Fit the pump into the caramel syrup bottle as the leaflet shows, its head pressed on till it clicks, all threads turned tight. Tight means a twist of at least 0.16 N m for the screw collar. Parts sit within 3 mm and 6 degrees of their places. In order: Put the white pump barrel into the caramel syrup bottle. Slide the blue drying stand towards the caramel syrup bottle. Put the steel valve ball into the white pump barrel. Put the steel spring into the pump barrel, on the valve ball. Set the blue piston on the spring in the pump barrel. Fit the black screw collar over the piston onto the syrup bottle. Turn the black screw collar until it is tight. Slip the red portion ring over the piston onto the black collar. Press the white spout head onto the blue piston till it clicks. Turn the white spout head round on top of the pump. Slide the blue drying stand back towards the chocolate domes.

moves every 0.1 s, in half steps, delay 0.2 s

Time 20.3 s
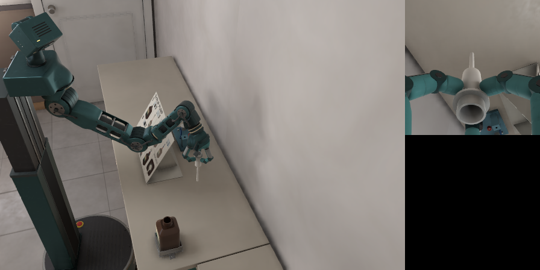C541 R502766512500600500421500561021t500480635i516509636m484509636e439753527

R456490406500516500500
R450492409500516500500
R447494410498518501500
R444494414498518501500
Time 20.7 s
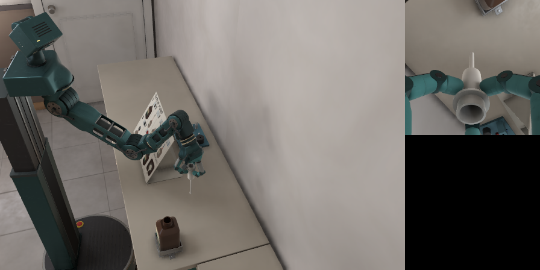C541 R492764489500600500430500572021t500480635i516509636m484509636e436754515

R443496417500518500500
R447496424500516500500
R454496434500514500500
R465498448499510503500
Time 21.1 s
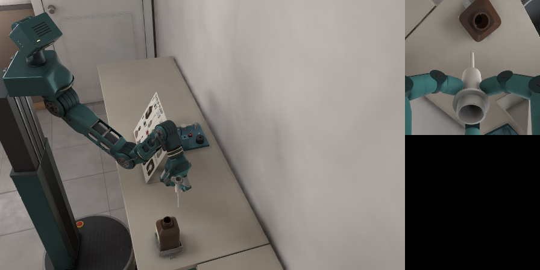C541 R481763471501600500440501580021t500480635i516509636m484509636e431755504

R476498465499506503500
R488498481500504500500
hold
hold
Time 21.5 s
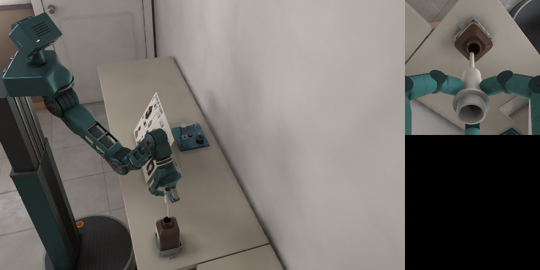C541 R475762462500600500445500583021t500480635i516509636m484509636e428755499

Ri494495497m506495496
R499502503i494495497m506495496
R495520503i494495496m506495496
R493540504i494495496m506495496
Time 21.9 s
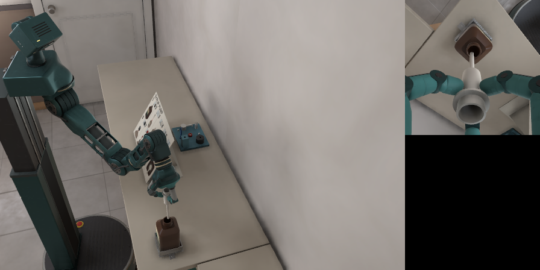C541 R475762462500600500445500584021t500480635i516509636m484509636e428755499

R495564503i494495496m506495496
R498582501i494495496m506495496
R500588500i494495496m506495496
R500582500i494495496m506495496
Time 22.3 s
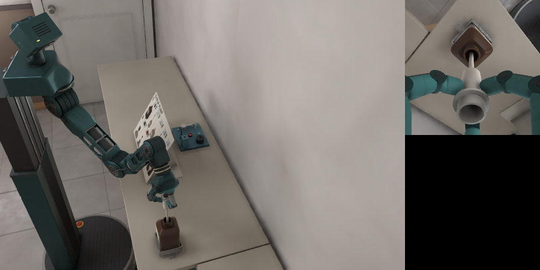C541 R474775463500600500445500584021t500480635i516509636m484509636e423763502

R500566500i494495496m506495496
R500550500i494495496m506495496
R500538500i494495496m506495496
R500534500i494495496m506495496
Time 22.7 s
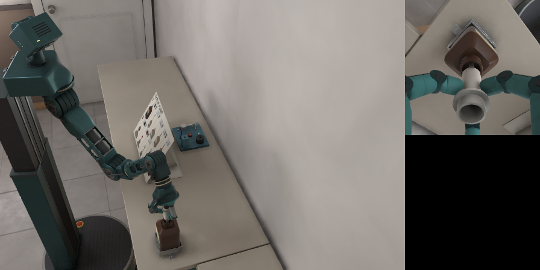C541 R474791462500600500445500584021t500480635i516509636m484509636e418770505

R500532500i494495496m506495496
R498530501i494495496m506495496
R500524500i494495496m506495496
R500520500t500503499i496496497m505496497
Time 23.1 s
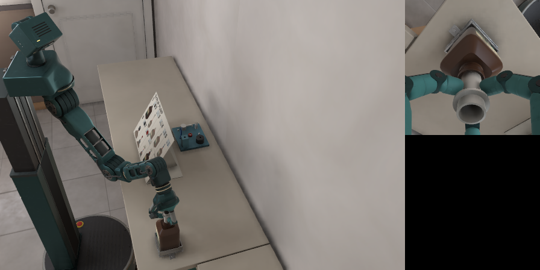C541 R474798463500600500445500584021t500480635i516509636m484509636e415773507

R500510500500502500500t500501499i498499499m502499499
R500504500500506500500t500499500i501500500m499500500
Rt500499500m499501500
R500504500t500498500i501501500m498501500
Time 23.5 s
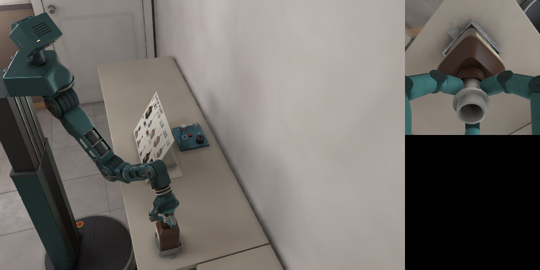C541 R474800462500600500447500585023t500479636i517510636m483510636e415774507

R498506501t500498500i502501500
R498510501t500494500i506504500m494503500
Rt500488502i512507501m489506501
Rt500487502i513508501m488507501
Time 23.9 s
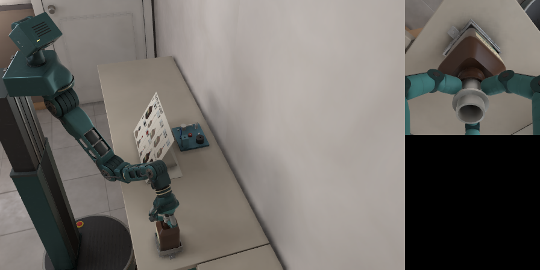C541 R474800462500600500447500585027t500476635i518510635m482511635e414774507

Rt500493501i507504501m492504501
Rt500501499i501500500m499501500
Rt500504499i498499500
Rt500503500m502499500
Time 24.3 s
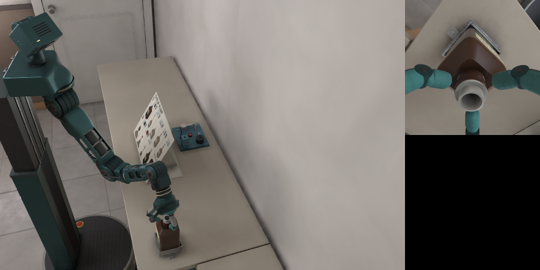C541 R474802462500600500447500585051t500466637i529517636m471517636e414774508

R500490500
R500468500
R502450499
R500444500
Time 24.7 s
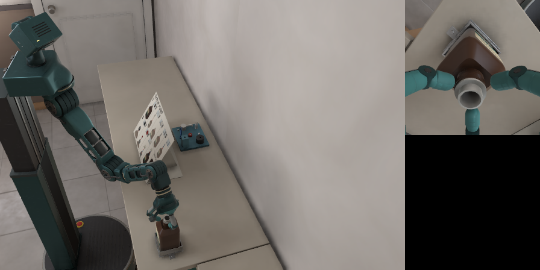C541 R474798462500600500447500585046t500468636i527516636m473516636e415773507

R499454503
R501476502
R500494500
hold
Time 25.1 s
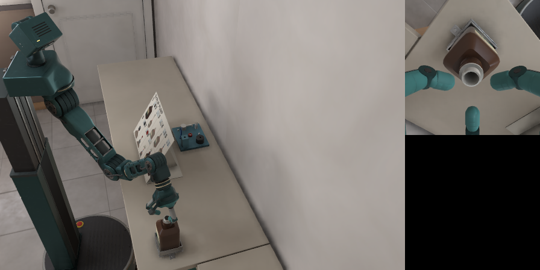C541 R474789463500600500447500585046t500469636i527516636m473516636e418770505

hold
Rt500499502i501501502m499501502
Rt500489510i510506510m490506510
Rt500473515i526515516m474515516
Rt500457513i534519514m466520514
Rt500462505i530517506m470517506
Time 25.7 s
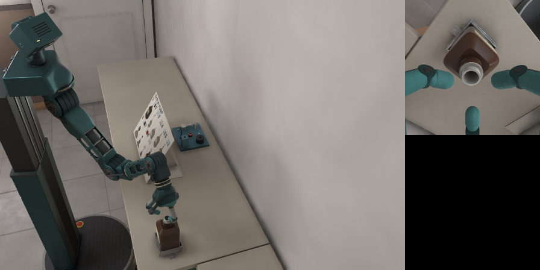C541 R474789463500600500447500585061t500461644i534520643m466519643e418770505

Rt500476500i521512500m479512500
hold
hold
hold
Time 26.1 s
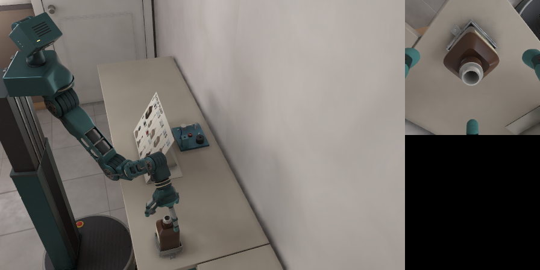C541 R474789463500600500447500585146t500417653i570541653m430540653e418770505

R516502523501498502500t500506500i498499500m502499500
R535504548503496501500t500514500i493496500m507496500
R551504571503494501500t500512500i490494500m510494500
R557506583504494503500t500508499i491495499m509495499
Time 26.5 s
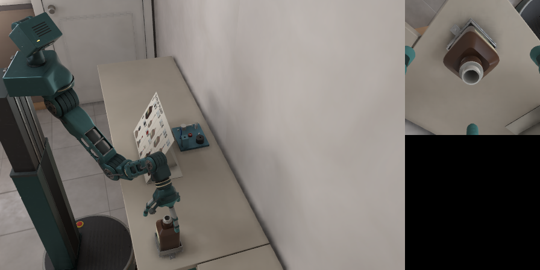C541 R477790467499600501446499584141t500423653i569540653m431540653e420769507

R560506589504494503500t500504499i491495499m509495499
R560506589504494503500t500504500i491495500m509495500
R556506591503494501500t500505500i490494500m510494500
R551508593504494500500t500506500i489494500m511494500
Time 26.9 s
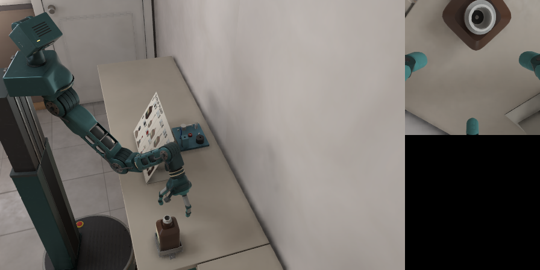C541 R488791484498600503443496582118t500432652i558534652m442534652e427766516

R543512597504494500500t500507500i490494500m510494500
R538514599504494503500t500508500i490494500m510494500
R533514602504494503500t500508500i490494500m510494500
R526514603503494501500t500508500i490494500m510494500
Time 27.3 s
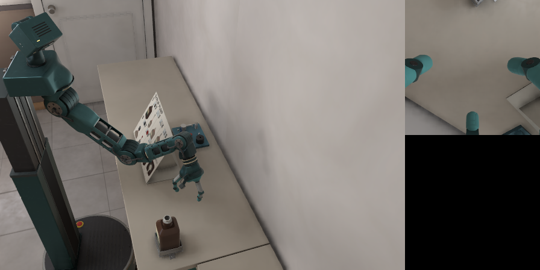C541 R499793504496600505439494579094t500440652i546527652m454526653e432763526

R520516604504494500500t500508500i496497500m504497500
R516518604504494500500t500510500i496498500m504498500
R514518605505494502500t500512500
R513518603504496503500t500502500i495497499m505497499
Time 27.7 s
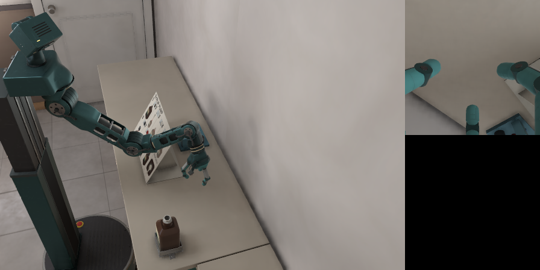C541 R504797526494600507436491576073t500450652i537521653m463521653e434761537

R509518605504496503500t500501500i499499500m501499500
R503518606503494501500t500501500i499500500m501500500
R496518605504494500500t500507499i496497499m505497499
R491516603505494502500t500502500i501500500m499500500
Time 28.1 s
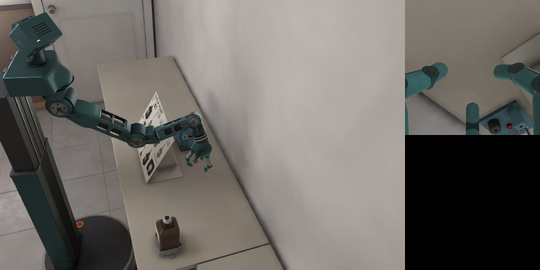C541 R506801549492599510433488573064t500457653i533519652m467519652e436758548

R484514604504494503500t500501500
R477514603504494503500
R470514602504494500500
R465512600504494500500
